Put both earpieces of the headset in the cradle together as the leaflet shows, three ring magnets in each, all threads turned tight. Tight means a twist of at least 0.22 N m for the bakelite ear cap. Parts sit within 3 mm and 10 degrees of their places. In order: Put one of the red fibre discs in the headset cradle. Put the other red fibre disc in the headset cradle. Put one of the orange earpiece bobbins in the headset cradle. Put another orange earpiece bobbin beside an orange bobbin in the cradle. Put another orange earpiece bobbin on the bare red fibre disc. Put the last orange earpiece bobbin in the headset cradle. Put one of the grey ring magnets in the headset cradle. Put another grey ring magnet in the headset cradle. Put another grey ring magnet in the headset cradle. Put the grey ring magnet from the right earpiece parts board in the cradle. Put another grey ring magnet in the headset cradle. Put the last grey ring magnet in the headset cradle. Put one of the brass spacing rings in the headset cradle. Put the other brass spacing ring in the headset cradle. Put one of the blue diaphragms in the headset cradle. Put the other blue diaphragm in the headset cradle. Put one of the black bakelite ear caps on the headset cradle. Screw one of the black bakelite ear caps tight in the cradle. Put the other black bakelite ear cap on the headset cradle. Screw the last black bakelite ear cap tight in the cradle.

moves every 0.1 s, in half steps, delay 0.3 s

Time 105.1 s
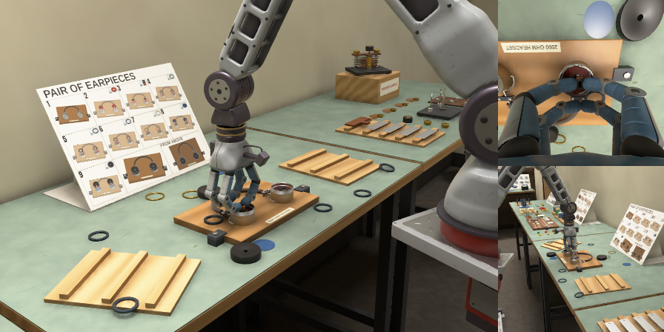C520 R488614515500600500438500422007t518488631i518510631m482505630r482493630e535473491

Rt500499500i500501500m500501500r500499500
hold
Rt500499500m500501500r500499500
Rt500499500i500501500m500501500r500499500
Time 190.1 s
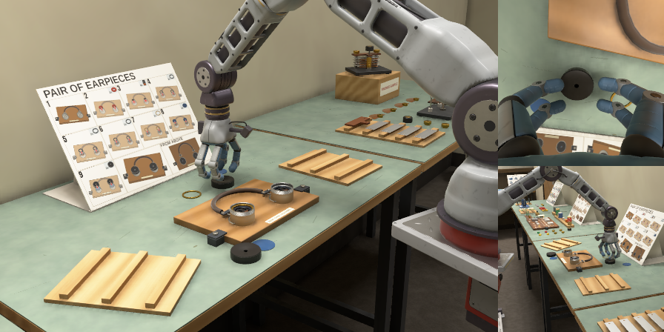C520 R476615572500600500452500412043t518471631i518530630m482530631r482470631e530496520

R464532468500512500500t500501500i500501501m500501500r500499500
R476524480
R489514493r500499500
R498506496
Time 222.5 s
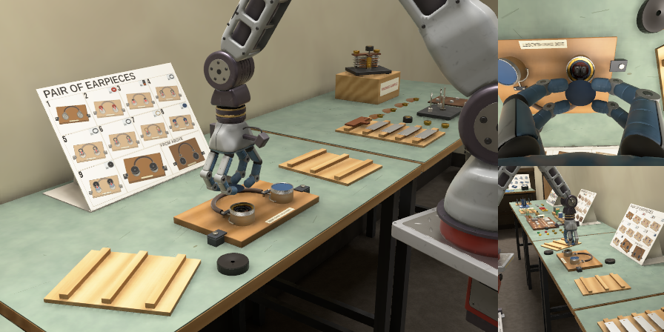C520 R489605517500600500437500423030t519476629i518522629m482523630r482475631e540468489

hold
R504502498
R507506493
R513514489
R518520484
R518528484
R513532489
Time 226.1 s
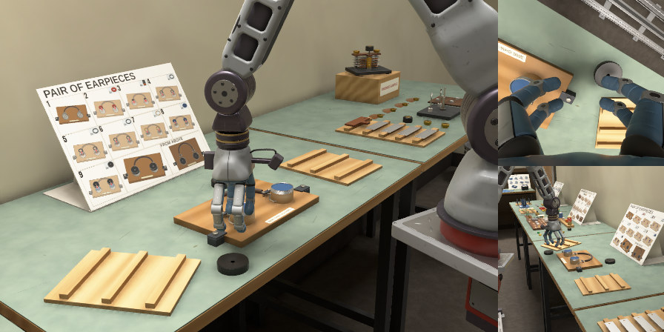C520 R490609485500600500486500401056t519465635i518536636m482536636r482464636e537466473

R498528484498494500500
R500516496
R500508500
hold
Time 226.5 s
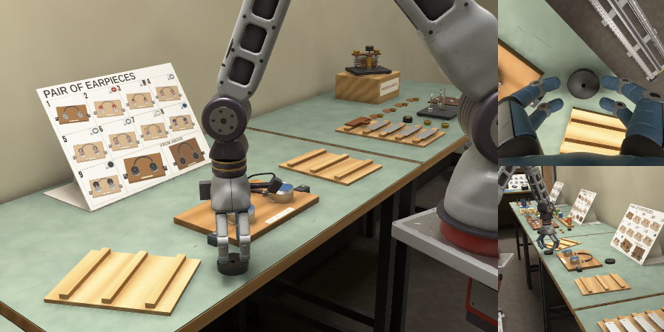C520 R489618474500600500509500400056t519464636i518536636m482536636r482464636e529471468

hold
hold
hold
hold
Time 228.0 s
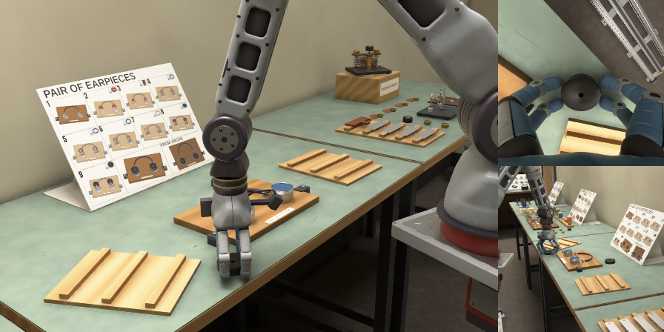C520 R489624473500600500510500400056t519464636i518536636m482536636r482464636e525474469

Rt500505495i500495495m500495495r500505495
Ri500495495m500495495r500505495
Ri500496498m500496498r500504498
hold
Rt500501500i500499500m500499500r500501500
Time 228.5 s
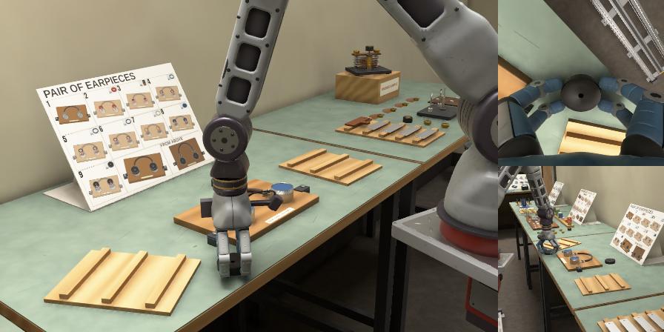C520 R489624473500600500510500400048t519468632i518532632m482532632r482468632e525475469

Rt500502500
Rt500500501i500497499m500497499r500503499
Rt500503500i500492497m500492497r500508497
Rt500506498i500487495m500487495r500513495
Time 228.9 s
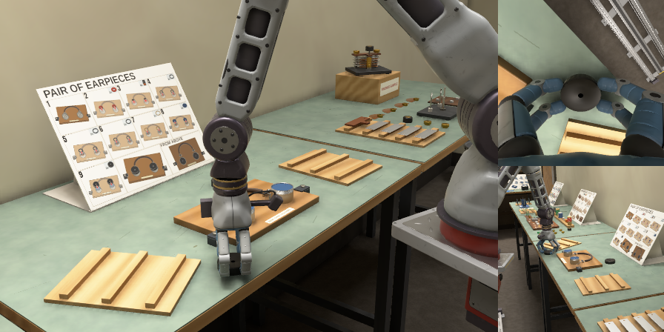C520 R489624473500600500510500400045t519469631i518530631m482530631r482469631e525475469

Rt500508497i500486495m500487495r500515494
hold
hold
R500494502
R500486504
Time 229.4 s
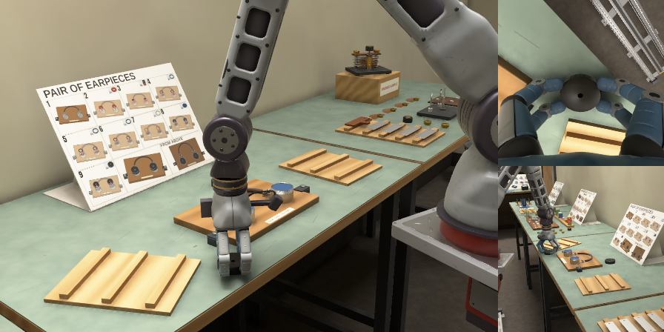C520 R489624473500600500510500400044t519469632i518529630m482529630r482469631e525475469

R500470516500494500500
R497456532500484500500t499506498i500489496m500489496r500513495
R497448551500470500500t499505498i500490497m500491497r500511496
R497450561500458500500t500504499i500491498m500492498r500510497
R497454567500452500500t500505498i500490497m500490497r500512496
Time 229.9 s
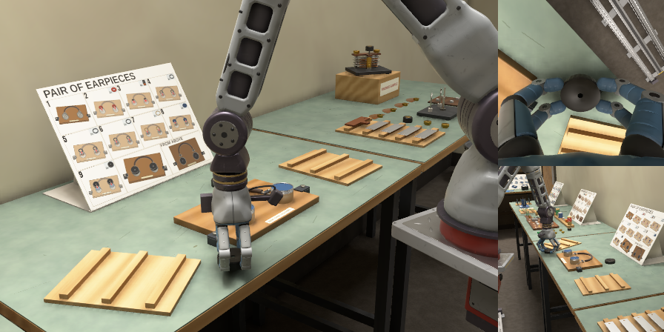C520 R489620476500600500513500401044t519470632i518529630m482529630r482469631e530471470

R497460569500450500500t500507498i500488496m500488496r500514495
R500466570502450500500t500508497i500487495m500487495
R500470570502454500500
R499478564500462500500
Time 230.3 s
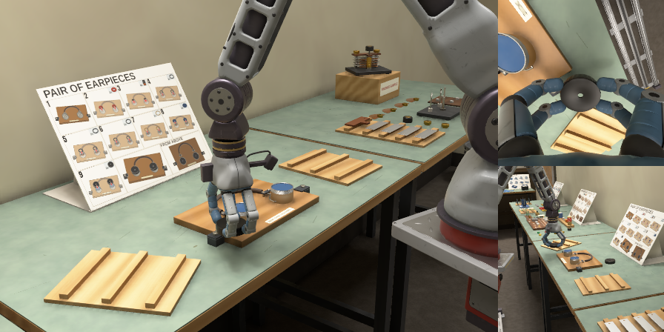C520 R488610487500600500539500408044t519469632i518529631m482529630r482469631e536467475

R500484556500472500500t500507497i500488495m500488496r500513495
R503494542502486498500t500505498i500490496m500490497r500511496
R501502528502496500500t500504499i500491497m500492498r500510497
R502504514t500503499i500492497m500493498r500509497
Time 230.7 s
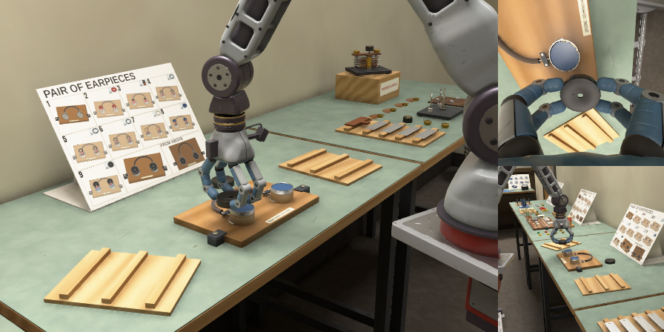C520 R488604503499600499569500428044t519470632i518529631m482529630r482469631e541465483

R503502506i500493498r500508498
Ri500494498m500494498
R500502500t500502499
Rr500507498
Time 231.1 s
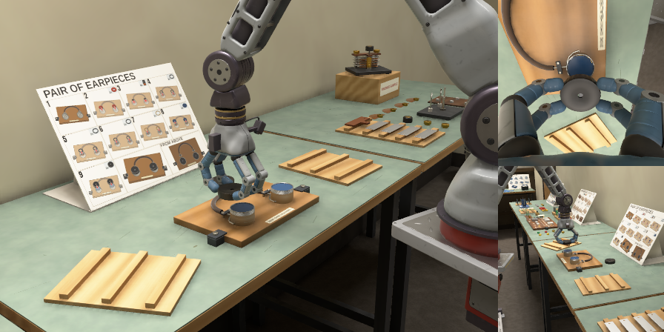C520 R489603509500600500572500431044t519470631i518529631m482529631r482469631e541466485

Rm500495498
Rt499503499i500493498m500493498r500509497
Rt499506498i500489496m500489496r500513495
Rt500508497i500487495m500487495r500515494
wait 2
R502502502
R507504505t499507498i500488496m500488496r500513496
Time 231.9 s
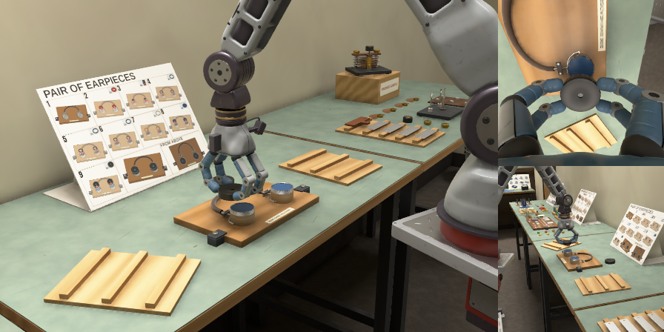C520 R489604509500600500572500430044t519469631i518529631m482529631r482469631e541466485

R513510513t499506498i500489496m500489496
R518516520m500490496r500512496
R518524518t500506498i500490496m500490497
R513528513t500507497i500488495m500488496r500514495
R507524507t500508497i500487495m500487495
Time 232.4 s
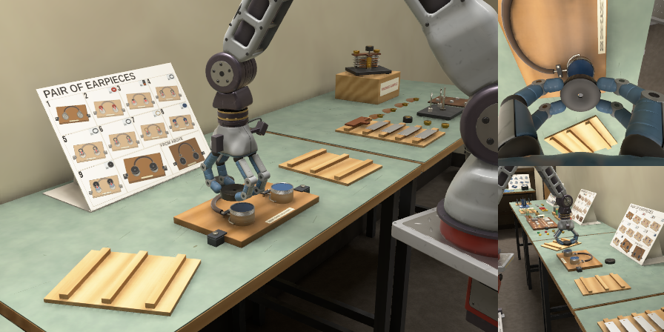C520 R491605511500600500572500430044t518469632i518529631m482529631r482469631e541467487

R502518502r500515494
R500510500
R500504500
R500504500
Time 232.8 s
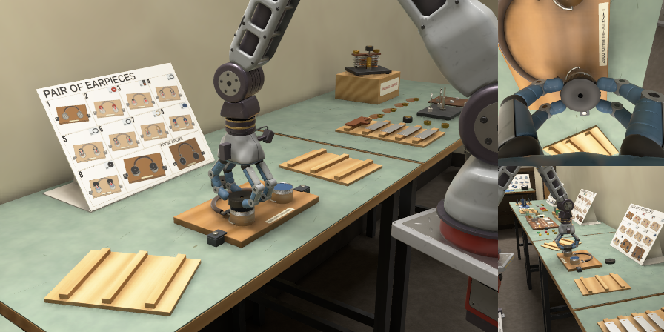C520 R493610513500600500572500430044t518469632i518529631m482529631r482469631e539469489

R500508500
R500510500
R500510500
R500508498
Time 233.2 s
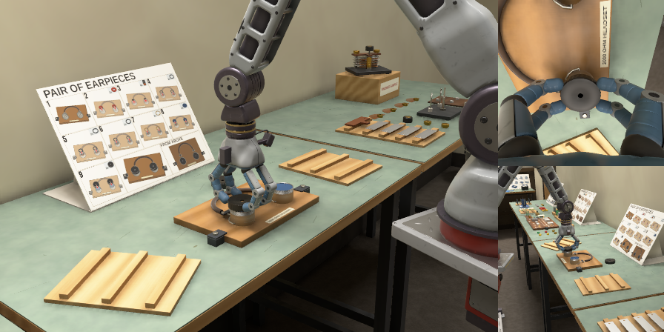C520 R493612513500600500572500430044t518469632i518529631m482529631r482469631e538470490

R500506498
hold
hold
hold
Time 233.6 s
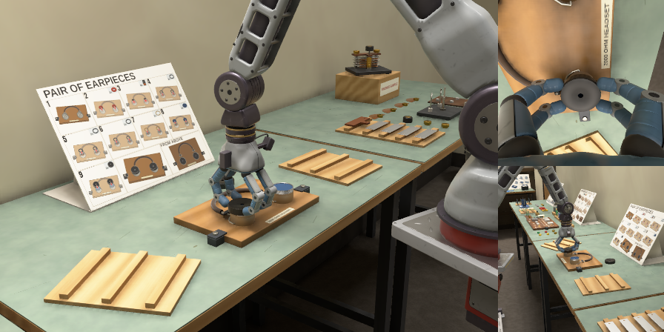C520 R493614513500600500572501430044t518469631i518529631m482530631r482470631e537471490

R500502500500526500500
R500500500500556500500
R500500500500586500500
R500500498500606500500
R500500498498616500500
R500500498498618500500
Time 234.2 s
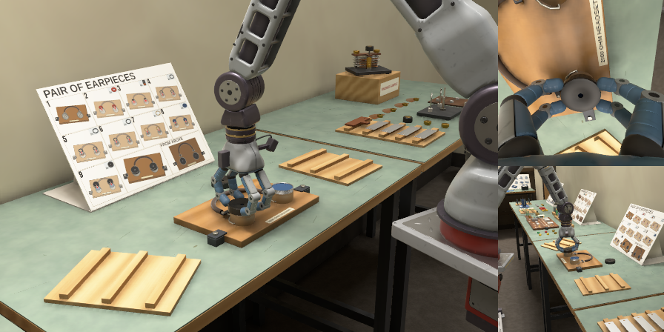C520 R493614513500600500557501418044t518469632i518529631m482530631r482470631e537471490

R500500498500618500500
R500500498500616500500
R498500498500616500500
R498500498500618502500
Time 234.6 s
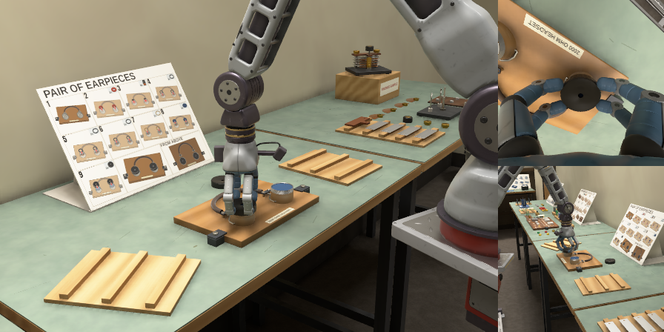C520 R493614513500600500477500403044t518469631i518529631m482530631r482470631e537471490

R498500500500618502500
R498500500500618502500
R498500500500618500500
R498500500500618502500
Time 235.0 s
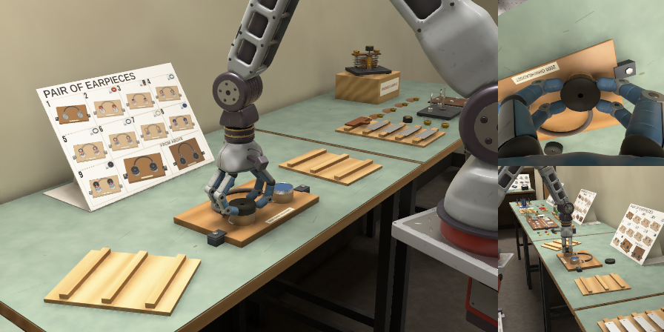C520 R493614513500600500411500455044t518469631i518529631m482529631r482469631e537471490

R498500500500618502500
R498500500500618502500
R498500500500618500500r500514495
R498500500500616500500
